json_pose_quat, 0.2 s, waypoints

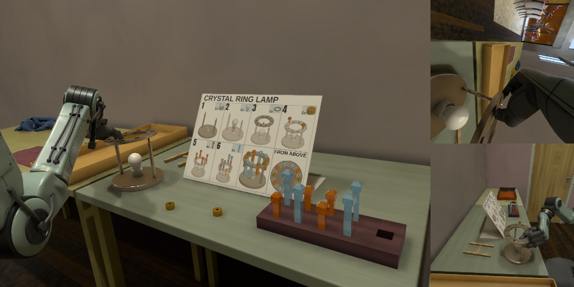R 455 452 151, 78 34 -52, -46 88 -11, 13, tips 20 34 148, 22 78 149, 8 54 76, -13 51 67. Base. Camera 137 -530 397, 57 77 -29, 79 -61 -9
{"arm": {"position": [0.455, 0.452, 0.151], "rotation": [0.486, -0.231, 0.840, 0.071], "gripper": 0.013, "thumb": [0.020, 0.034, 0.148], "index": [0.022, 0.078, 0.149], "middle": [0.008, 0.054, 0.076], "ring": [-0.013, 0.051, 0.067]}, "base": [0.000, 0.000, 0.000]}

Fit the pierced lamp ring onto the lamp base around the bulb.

{"arm": {"position": [0.455, 0.453, 0.153], "rotation": [0.490, -0.231, 0.838, 0.070], "gripper": 0.000, "thumb": [0.021, 0.063, 0.138], "index": [0.026, 0.051, 0.139], "middle": [0.008, 0.053, 0.077]}}
